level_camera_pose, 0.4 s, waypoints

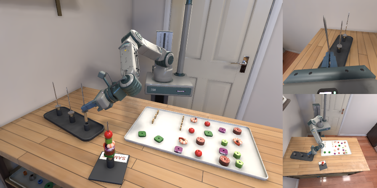R -228 348 596, -86 50 5, 6 0 100, 3. Camera 471, 1 42 91, 100 -3 0
R443587399414550505506500600003

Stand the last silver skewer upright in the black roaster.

R443589399414550505506500600000
